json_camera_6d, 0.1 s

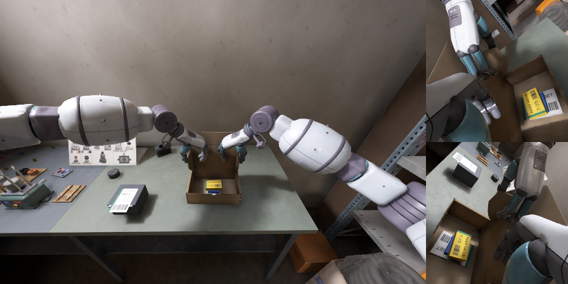R 94 80 680, 12 73 67, -94 -13 30, 50, tips 21 22 154, 30 92 155, 6 93 154. L -89 79 682, -12 73 67, -95 12 -30, 50, tips 21 -22 153, 30 -93 155, 6 -92 154. Base. Head 0 33. Camera 622, 0 -84 -54
{"right": {"position": [0.094, 0.080, 0.680], "rotation": [-0.305, 0.670, -0.676, -0.945, -0.126, 0.302], "gripper": 0.050, "thumb": [0.021, 0.022, 0.154], "index": [0.030, 0.092, 0.155], "middle": [0.006, 0.093, 0.154]}, "left": {"position": [-0.089, 0.079, 0.682], "rotation": [0.299, 0.671, -0.679, -0.947, 0.119, -0.300], "gripper": 0.050, "thumb": [0.021, -0.022, 0.153], "index": [0.030, -0.093, 0.155], "middle": [0.006, -0.092, 0.154]}, "base": [0.000, 0.000, 0.000], "head": [-0.001, 0.575]}

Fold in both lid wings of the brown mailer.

{"right": {"position": [0.103, 0.079, 0.678], "rotation": [-0.215, 0.690, -0.691, -0.971, -0.078, 0.224], "gripper": 0.048, "thumb": [0.024, 0.025, 0.154], "index": [0.030, 0.092, 0.155], "middle": [0.005, 0.094, 0.155]}, "left": {"position": [-0.098, 0.078, 0.681], "rotation": [0.209, 0.684, -0.699, -0.973, 0.069, -0.222], "gripper": 0.049, "thumb": [0.023, -0.024, 0.153], "index": [0.030, -0.092, 0.155], "middle": [0.005, -0.094, 0.155]}, "base": [0.000, 0.000, 0.000], "head": [-0.002, 0.575]}
